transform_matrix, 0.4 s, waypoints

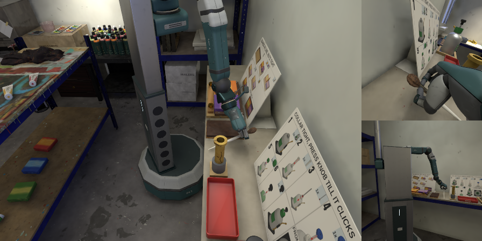R 135 -609 78, 39 -17 -90, -45 -89 -3, 1, tips 18 34 106, 19 55 108, 7 45 63. Base. Camera -360 -1125 735, 29 72 -64, 91 -42 -6
matrix: 0.802 -0.448 0.395 0.135 -0.415 -0.894 -0.171 -0.609 0.429 -0.027 -0.903 0.078; gripper: 0.001; thumb: 0.018 0.034 0.106; index: 0.019 0.055 0.108; middle: 0.007 0.045 0.063
base: 0.000 0.000 0.000

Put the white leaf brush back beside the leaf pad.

matrix: 0.809 -0.440 0.389 0.145 -0.404 -0.898 -0.176 -0.613 0.426 -0.015 -0.904 0.047; gripper: 0.000; thumb: 0.018 0.040 0.103; index: 0.020 0.048 0.104
